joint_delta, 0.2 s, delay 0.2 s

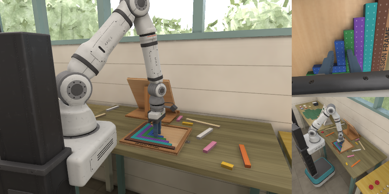R joints 42 37 132 1 11 59, 340 -255 35, 0 0 -100, -98 21 0, 28. Torso joints 565. Base. Camera -539 -412 440, 94 23 -24, 23 -97 -2

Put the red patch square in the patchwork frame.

R486475510498515508499 B500500500
